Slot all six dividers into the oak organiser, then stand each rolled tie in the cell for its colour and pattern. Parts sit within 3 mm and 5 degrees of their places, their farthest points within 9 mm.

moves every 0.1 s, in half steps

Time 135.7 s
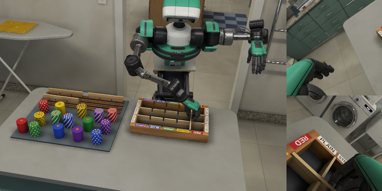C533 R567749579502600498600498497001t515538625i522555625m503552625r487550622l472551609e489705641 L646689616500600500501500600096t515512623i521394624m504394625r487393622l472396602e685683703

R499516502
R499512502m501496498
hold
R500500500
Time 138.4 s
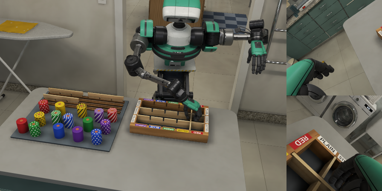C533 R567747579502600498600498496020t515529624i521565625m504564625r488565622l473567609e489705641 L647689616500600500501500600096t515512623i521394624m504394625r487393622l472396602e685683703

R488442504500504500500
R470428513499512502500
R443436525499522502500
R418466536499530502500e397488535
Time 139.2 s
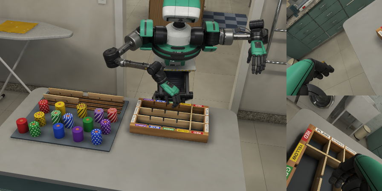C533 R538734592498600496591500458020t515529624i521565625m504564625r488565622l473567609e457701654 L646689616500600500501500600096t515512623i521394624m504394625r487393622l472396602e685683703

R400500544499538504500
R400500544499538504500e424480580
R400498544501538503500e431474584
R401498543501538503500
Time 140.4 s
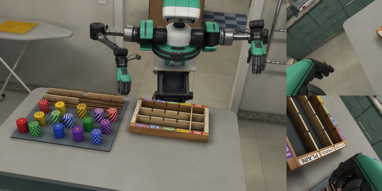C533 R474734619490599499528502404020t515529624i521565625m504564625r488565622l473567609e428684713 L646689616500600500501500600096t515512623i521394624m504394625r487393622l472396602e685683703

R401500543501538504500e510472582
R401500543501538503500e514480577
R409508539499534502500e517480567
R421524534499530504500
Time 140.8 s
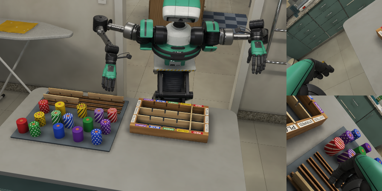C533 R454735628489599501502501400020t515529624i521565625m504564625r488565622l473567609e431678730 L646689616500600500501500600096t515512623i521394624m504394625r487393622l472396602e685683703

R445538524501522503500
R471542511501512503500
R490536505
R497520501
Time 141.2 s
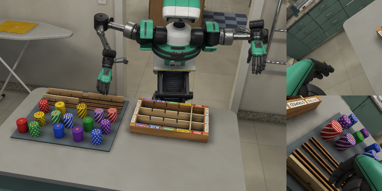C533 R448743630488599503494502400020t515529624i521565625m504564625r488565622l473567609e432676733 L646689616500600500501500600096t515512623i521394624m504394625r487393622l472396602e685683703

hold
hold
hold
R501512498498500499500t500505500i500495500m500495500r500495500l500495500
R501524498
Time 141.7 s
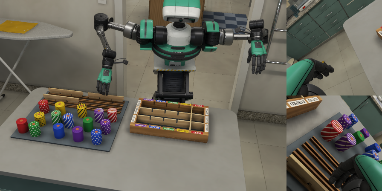C533 R448744630488599502494501400019t515530624i521564625m504564625r488564622l473566609e432676733 L647689616500600500501500600096t515512623i521394624m504394625r487393622l472396602e685683703

R500530500t500505500i500495500m500495500r500495500
R500528500t500505500i500494500m500495500r500495500l500495500
R500518500t500504500i500495500m500495500r500495500
R500506500t500505500i500494500m500495500r500495500l500495500
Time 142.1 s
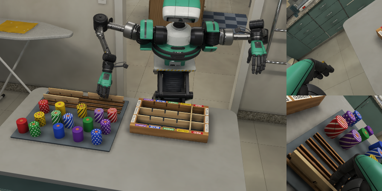C533 R448750630488599502494501400006t515536625i521557626m504557625r488557622l472560609e432677731 L646689616500600500501500600096t515512623i521394624m504394625r487393622l472396602e685683703

Rt500505500i500494500m500495500r500495500l500495500
Rt500501499i500498499m500499500r500494500l500494500
Rt500508497i500495497m500499499l500495500
Rt501514495i500492496m500498498
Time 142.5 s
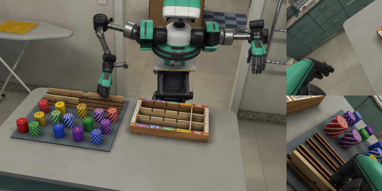C533 R448750630488599502494501400003t515536625i521555626m504554625r488551622l472553609e432677731 L647689616500600500501500600096t515512623i521394624m504394625r487393622l472396602e685683703

Rt502518493i499491496m500497498r500497499
R500496500
R500478500i499490496m501496498r500496498l500499500
R500458500t501516494
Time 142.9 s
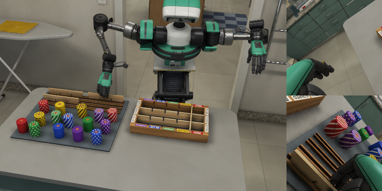C533 R448748630488599502494501400001t516538624i520555625m504554625r487551622l472552609e432676732 L646689616500600500501500600096t515512623i521394624m504394625r487393622l472396602e685683703

R500436500
R503420499500498500500i500489496e505502516
R520414492500490500500
R538422481500482500500
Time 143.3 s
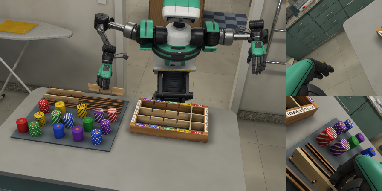C533 R450733629488599501497501400001t516538624i522555626m505553625r487550622l472551609e433676734 L647689616500600500501500600096t515512623i521394624m504394625r487393622l472396602e685683703

R561450470501474498500
R578482463501466498500
R586498459500462500500
R586500459500462500500
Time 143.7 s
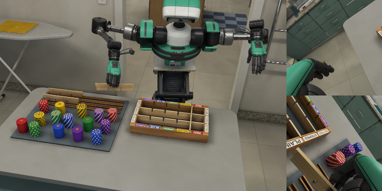C533 R462727623488599499516501401001t516538624i522555626m505553625r487550622l472551609e430680723 L647689616500600500501500600096t515512623i521394624m504394625r487393622l472396602e685683703

R586500459500462500500
R585500461500462500500
R587500460500462500500
R587500460500462500500
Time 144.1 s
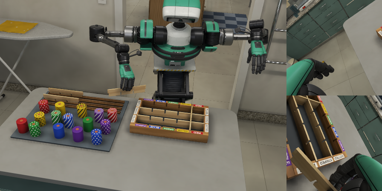C533 R483727614488599496546502411001t516538624i522555626m505553625r487550622l472551609e428686705 L646689616500600500501500600096t515512623i521394624m504394625r487393622l472396602e685683703

R587500460498460499500
R585500461498460499500
R585500461501462498500e528522412
R585498461500462500500
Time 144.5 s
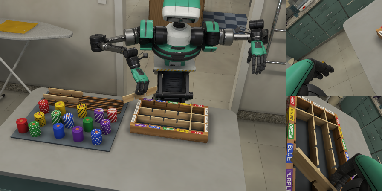C533 R501727605490599493569502428001t516538624i522555626m505553625r487550622l472551609e433693686 L646689616500600500501500600096t515512623i521394624m504394625r487393622l472396602e685683703

R586498459498462499500
R586500459498462499500t500516494i498488496m500497499r501496498
R585500461500462500500
R585500461500462500500
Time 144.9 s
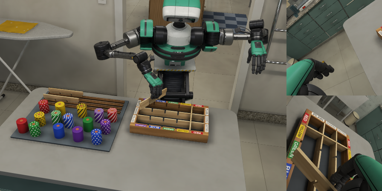C533 R520727596492599491587502450001t516538624i521555626m505553625r487549621l472551609e443697668 L646689616500600500501500600096t515512623i521394624m504394625r487393622l472396602e685683703

R585500461499462497500
R586498459499462497500e570504431
R585498461500462500500e577498433
R581502462500464500500e581500441
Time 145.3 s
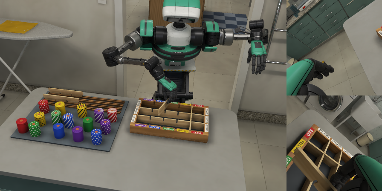C533 R538727588495599489597502476001t516538624i520555626m505553625r487549621l472551609e459698652 L646689616500600500501500600096t515512623i521394624m504394625r487393622l472396602e685683703

R568516468498470499500e569506458
R549532479498478499500
R527540488498488499500
R510540495
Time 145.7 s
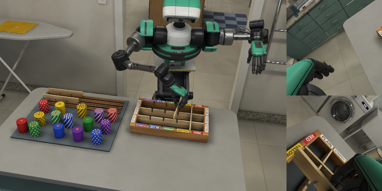C533 R549733582497599489600502493001t516538624i520555626m505553625r487549621l472551609e470700646 L647689616500600500501500600096t515512623i521394624m504394625r487393622l472396602e685683703

R500524500t499516494i500488495m500498499r501498499
R497508501
hold
hold
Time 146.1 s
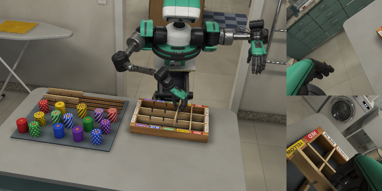C533 R549736582497599488600502493001t516538624i521555626m504553625r488549621l472551609e470702646 L646689616500600500501500600096t515512623i521394624m504394625r487393622l472396602e685683703

hold
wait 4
R498500499501494498500
R499502497502490494500
R501502498502490494500
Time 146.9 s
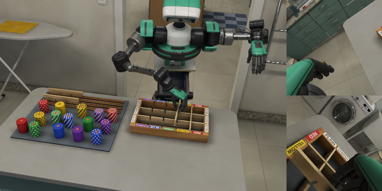C533 R549736582499599488600501496001t516538624i521555626m504553625r488550621l472551609e471703646 L647689616500600500501500600096t515512623i521394624m504394625r487393622l472396602e685683703

R500502500502490494500
R499504502
R500508500
R500512500
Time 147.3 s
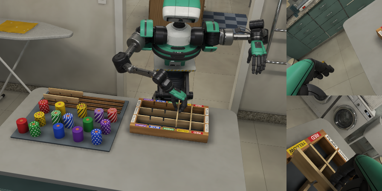C533 R549737582503599489600498501001t516538624i521555626m504553625r488550621l472551609e471704646 L647689616500600500501500600096t515512623i521394624m504394625r487393622l472396602e685683703

R500518500
R499518502
R499514502
hold
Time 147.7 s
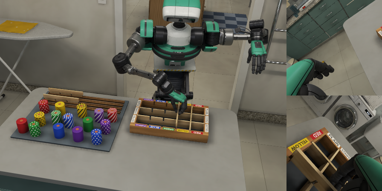C533 R549741582503599489600498501001t516538624i521555626m504553625r488550621l472551609e471705647 L647689616500600500501500600096t515512623i521394624m504394625r487393622l472396602e685683703

hold
R500500500
hold
R500500500
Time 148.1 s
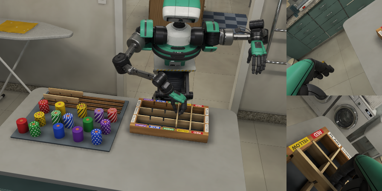C533 R549741582502599490600498501001t516538624i521555626m504553625r488550621l472551609e471705647 L647689616500600500501500600096t515512623i521394624m504394625r487393622l472396602e685683703

R500504500499500502500
R502508501499500504500
R502510501
R500512500
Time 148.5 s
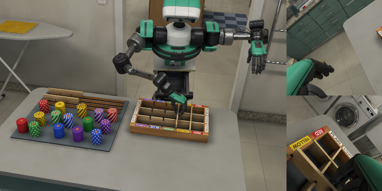C533 R549743582501599489600499501001t516538624i521555626m504553625r488550621l472551609e472706647 L647689616500600500501500600096t515512623i521394624m504394625r487393622l472396602e685683703

R500514500
R500514500
R500510500t498516494i499487494m500498499
R499510502
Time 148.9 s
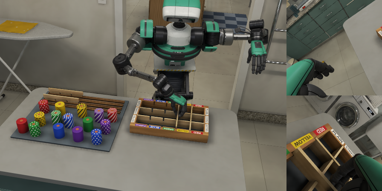C533 R549745582501599489600499501001t516538624i521555626m504553625r488550621l472551609e472707647 L646689616500600500501500600096t515512623i521394624m504394625r487393622l472396602e685683703

R499514502
R499518502
R499518502
R499516502
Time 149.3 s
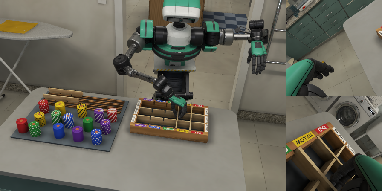C533 R549747582501599489600499501001t515538624i521555625m504553625r488550621l472551609e472708647 L647689616500600500501500600096t515512623i521394624m504394625r487393622l472396602e685683703

R499514502
R500514500
R500512500
hold
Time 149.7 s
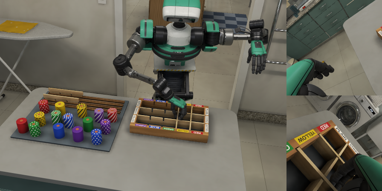C533 R549750582501599489600499501001t515538624i521555625m504553625r488550621l472551609e472709647 L647689616500600500501500600096t515512623i521394624m504394625r487393622l472396602e685683703

hold
R500500500
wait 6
Rt500516494i499487495m500499500r500498499
Rt500515495
Rt500507498i499494498r500499500
R500502500t499500500i500500499m500500499r501500500
Rt500499500i500501500m500501500r500501500l500501500
Rt500498500i500502500m500502500r500502500l500502500
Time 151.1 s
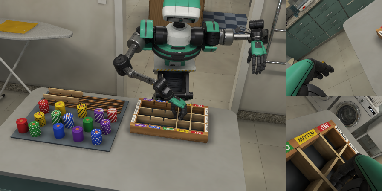C533 R549750582501599489600499501004t515536624i521556625m504554625r488550622l472551609e472709647 L647689616500600500501500600096t515512623i521394624m504394625r487393622l472396602e685683703

Rt500498500i500502500m500503500r500503500l500503500
Rt500497500i500503500m500504500r500504500l500504500
R499500502t500493500i500507500m500508500r500508499l500512500
Rt500495500m500508500r500508500
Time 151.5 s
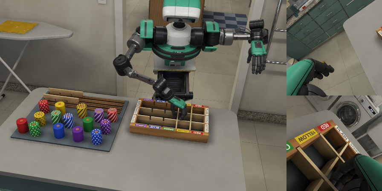C533 R549750582501599489600499501011t515533624i521560625m504558625r488555621l472557609e472709647 L647689616500600500501500600096t515512623i521394624m504394625r487393622l472396602e685683703

Rr500510500
Rl500505500
hold
hold
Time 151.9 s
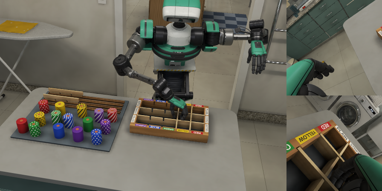C533 R549750582501599489600499501020t515530624i521564626m504564625r488565621l472566609e472709647 L647689616500600500501500600096t515512623i521394624m504394625r487393622l472396602e685683703

hold
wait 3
R500490500
R500474500
R500452500
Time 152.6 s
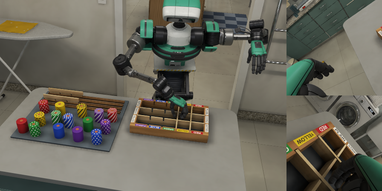C533 R549747582501599489600499501020t515530624i521564626m504564625r488565621l472567609e472708647 L647689616500600500501500600096t515512623i521394624m504394625r487393622l472396602e685683703

R500434500
R500424500
R500420500
R500430500
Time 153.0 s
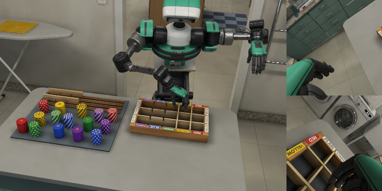C533 R549733582501599489600499501020t515530624i521564626m504564625r488565621l472567609e472702646 L647689616500600500501500600096t515512623i521394624m504394625r487393622l472396602e685683703

R500448500
R500470500
R500488500
hold
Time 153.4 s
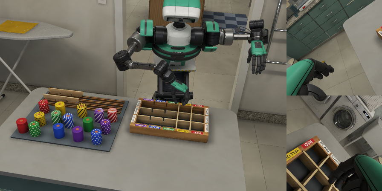C533 R549725582501599489600499501020t515530624i521564626m504564625r488565621l472567609e473699645 L647689616500600500501500600096t515512623i521394624m504394625r487393622l472396602e685683703

hold
B501499500
B506495501
R498500499 B514489502
B519484503
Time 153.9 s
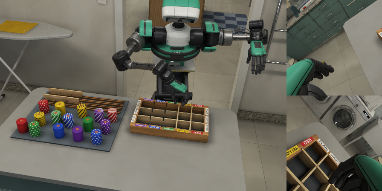C533 R548725579501599489600500502020t515530624i521564626m504564625r488565621l472567609e471699642 L645689614499600500500500600096t515512623i521394624m504394625r487393622l472396602e683683701

B519485503
B512490502
hold
hold
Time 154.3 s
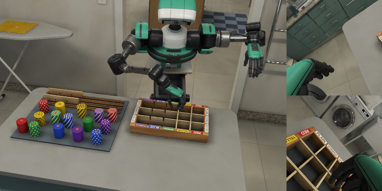C533 R543726573501599489600499502020t515530624i521564626m504564625r488565621l472567609e467700636 L640689608500600500500500600096t515512623i521394624m504394625r487393622l472396602e678683696

hold
hold
hold
hold
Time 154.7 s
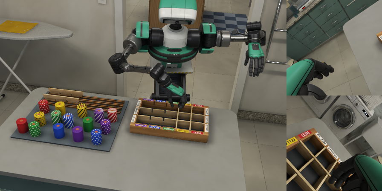C533 R544726574501599489600499502020t515530624i521564626m504564625r488565621l472567609e467699636 L641689609500600500500500600096t515512623i521394624m504394625r487393622l472396602e679683697

hold
hold
hold
hold
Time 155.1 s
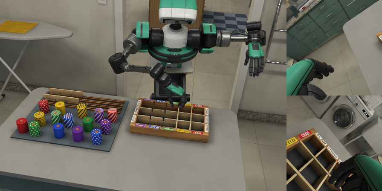C533 R544725574501599489600499502020t515530624i521564626m504564625r488565621l472567609e467699636 L641689609500600500500500600096t515512623i521394624m504394625r487393622l472396602e679683697

R479502506500506500500
R453502514500514500500
R424502525500522500500
R405502531500528500500
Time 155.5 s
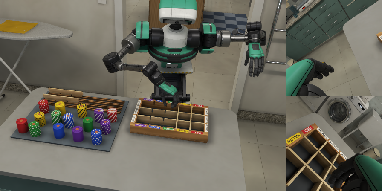C533 R533726578500599489600499490020t515530624i521564626m504564625r488565621l472567609e458701641 L641689609500600500500500600096t515512623i521394624m504394625r487393622l472396602e679683697

R395506534500530500500
R394506534502532501500e417494571
R394506532502532501500e421486577
R394504532502532501500
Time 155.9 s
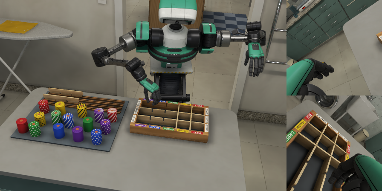C533 R510727585497599489595499467020t515530624i521564626m504564625r488565621l472567609e440700656 L641689609500600500500500600096t515512623i521394624m504394625r487393622l472396602e679683697

R394506534502530501500
R394504534502530501500
R394506534502532501500
R394506534501532503500
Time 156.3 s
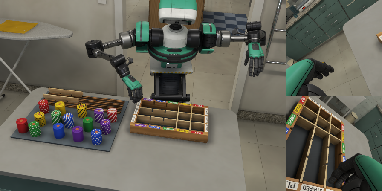C533 R487729592494599491584500446020t515530624i521564626m504564625r488565621l472567609e428696675 L641689609500600500500500600096t515512623i521394624m504394625r487393622l472396602e679683697

R394506534501532503500
R394504534500530500500
R394506534500530500500
R394506534502532501500
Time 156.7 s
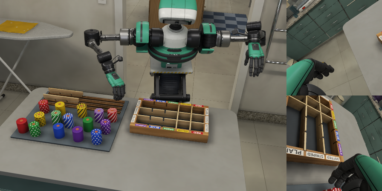C533 R465730599492599492570500429020t515530624i521564626m504564625r488565621l472567609e422687694 L641689609500600500500500600096t515512623i521394624m504394625r487393622l472396602e679683697

R394506532502532501500
R394506532501532503500
R394506534499532502500e507468561
R394504534500532500500
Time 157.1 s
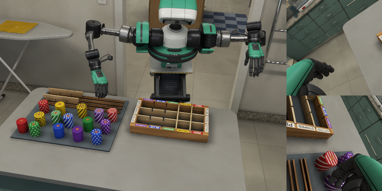C533 R442731606490599495551500414020t515530624i521564626m504564625r488565621l472567609e423679709 L641689609500600500500500600096t515512623i521394624m504394625r487393622l472396602e679683697

R392504533500532500500
R392506533501530503500
R394506532501530503500
R394506532502532501500
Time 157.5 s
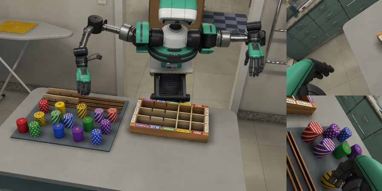C533 R419732613489599498531501405020t515530624i521564626m504564625r488565621l472567609e425674718 L641689609500600500500500600096t515512623i521394624m504394625r487393622l472396602e679683697

R394506534500532500500
R394506534499532502500
R394504534501532503500
R396508532501530503500
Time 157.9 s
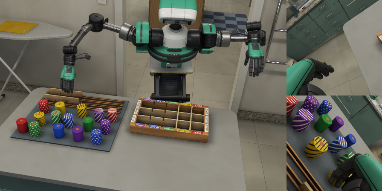C533 R396733620488599501508501400020t515530624i521564626m504564625r488565621l472567609e426672721 L641689609500600500500500600096t515512623i521394624m504394625r487393622l472396602e679683697

R411520527499526502500
R430536521500522500500
R458544513502514501500
R481544506
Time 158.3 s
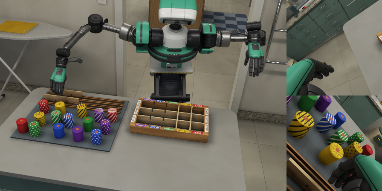C533 R384741624489599503494502400020t515530624i521564626m504564625r488565621l472567609e425673720 L641689609500600500500500600096t515512623i521394624m504394625r487393622l472396602e679683697

R496528501
hold
hold
hold
hold
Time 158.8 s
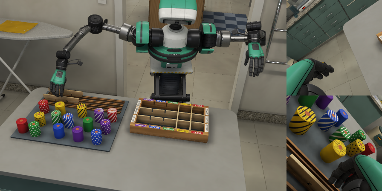C533 R383743624488599503494502400020t515530624i521564626m504564625r488565621l472567609e425674719 L641689609500600500500500600096t515512623i521394624m504394625r487393622l472396602e679683697

R500512500t500504500i500497500m500498501r500498500l500497500
R500524500497502501500t500506500i500494500m500496501r500496500l500495500
R500530500m500496500
R500528500t500505500i500494500m500494500r500496500l500495500
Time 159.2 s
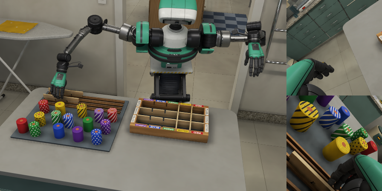C533 R383748624488599502493501400010t515535624i521559626m504561625r488561621l472562609e425675719 L641689609500600500500500600096t515512623i521394624m504394625r487393622l472396602e679683697

R500518500t500505500i500494500m500494500r500496500l500495500
Ri500494500r500496500l500495500
Ri500496500m500494500r500496500l501495500
Rt500501499i500497499m500497499r500495500l501494500
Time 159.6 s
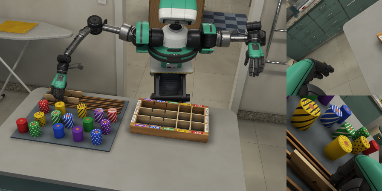C533 R383750624488599501493501400003t515537625i521556627m504554626r488556621l472556609e424675718 L641689609500600500500500600096t515512623i521394624m504394625r487393622l472396602e679683697

Rt500508497i499494498r500492500l500494500
Rt501515494i499491496m500498498
Rt502520493i499489496m500497498l500498500
R500496500
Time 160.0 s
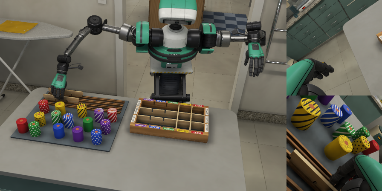C533 R383750624488599502493501400001t516538624i521555626m504554625r487551622l472551609e424675718 L641689609500600500500500600096t515512623i521394624m504394625r487393622l472396602e679683697

R500480500r500497499
R500458500t501517494r501496498
R500436500
R503420499
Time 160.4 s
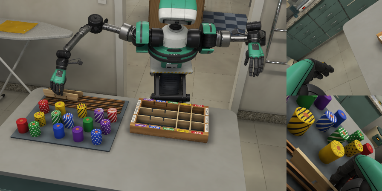C533 R383742624488599502494501400001t516539624i521556626m504554625r488551622l472551609e425674720 L641689609500600500500500600096t515512623i521394624m504394625r487393622l472396602e679683697

R521414494500494500500
R546422490500486500500
R574450481500476500500
R597480476501470498500
